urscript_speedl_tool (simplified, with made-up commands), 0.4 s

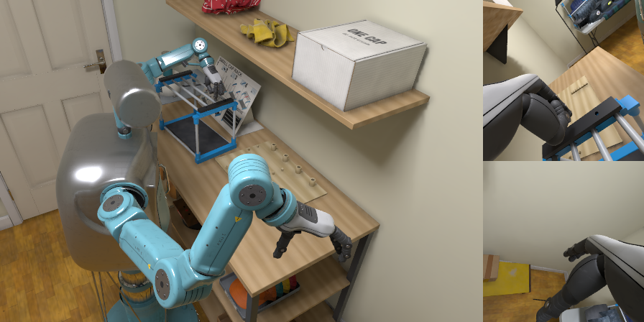R 149 568 447, 9 100 0, 100 -9 -2, 96, tips 15 -12 123, 21 106 124, 4 106 125. L -86 801 1450, 6 99 -10, -65 12 75, 0, tips 23 -47 82, 17 -52 126, 6 -43 78. Base. Camera 1122, 2 62 78, 100 -4 0

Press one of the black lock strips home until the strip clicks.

right: speedl(in_tool([0.000, 0.000, 0.000, 0.00, 0.00, 0.00]), a=5)
right: rq_move(0)
right: set_thumb([0.000, 0.000, 0.000])
right: set_index([0.000, 0.000, 0.000])
right: set_middle([0.000, 0.000, 0.000])
left: speedl(in_tool([-0.017, 0.013, -0.019, 0.34, 0.08, -0.16]), a=5)
left: rq_move(255)
left: set_thumb([0.000, 0.000, 0.000])
left: set_index([0.000, 0.009, -0.001])
left: set_middle([0.000, 0.000, 0.000])
set_base([0.000, 0.000, 0.000])
